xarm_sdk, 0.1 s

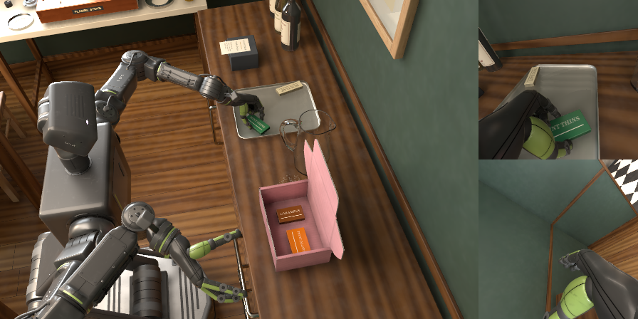R 386 -366 396, 100 -3 -9, -5 -94 -33, 96, tips 15 -12 123, 21 106 124, 4 106 125, -13 107 122, -28 104 102. L 526 336 19, 25 -35 -90, -83 -56 -1, 26, tips 16 -17 125, 15 -72 125, 6 -44 70, -10 -40 62, -21 -39 56. Base. Camera 384 -753 1243, 4 60 -80, 99 -14 -6
right.set_servo_cartesian([386.5, -366.4, 395.8, -104.9, -69.9, -77.4])
right.set_gripper_position(850)
right.move_thumb(14.9, -12.0, 123.1)
right.move_index(21.1, 105.6, 124.2)
right.move_middle(3.9, 106.3, 125.3)
right.move_ring(-12.5, 106.7, 121.6)
right.move_little(-28.2, 104.4, 102.2)
left.set_servo_cartesian([525.7, 336.2, 18.8, -179.4, -25.6, -56.2])
left.set_gripper_position(229)
left.move_thumb(16.4, -16.8, 124.5)
left.move_index(15.1, -71.7, 125.4)
left.move_middle(6.3, -43.7, 70.1)
left.move_ring(-9.6, -40.1, 62.3)
left.move_little(-20.6, -39.2, 55.9)
base.move(0.0, 0.0, 0.0)

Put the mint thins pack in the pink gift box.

right.set_servo_cartesian([386.6, -366.1, 395.9, -104.9, -69.8, -77.4])
left.set_servo_cartesian([526.1, 336.5, 17.8, -179.3, -25.6, -56.3])
left.set_gripper_position(100)
left.move_thumb(15.5, -29.2, 122.5)
left.move_index(16.3, -60.2, 123.5)
left.move_middle(6.3, -43.7, 66.6)
left.move_ring(-9.6, -40.1, 58.8)
left.move_little(-20.6, -39.3, 53.6)
base.move(0.0, 0.2, 0.0)
